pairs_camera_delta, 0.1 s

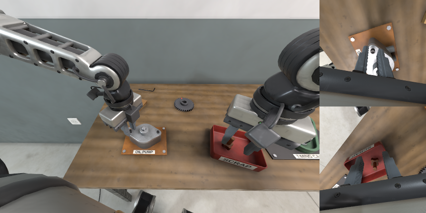R 193 94 277, 0 72 70, -83 -39 40, 40. L -101 78 377, 0 72 70, 52 -60 61, 19. Base. Head 19 44. Camera 1210, 0 -72 -70

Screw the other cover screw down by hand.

R: position x=+0 y=+0 z=+0 | L: position x=+0 y=+2 z=+2 rotation rx=+0.0 ry=-5.6 rz=-5.4 | base forward=+0 left=+0 turn_left=+0.0
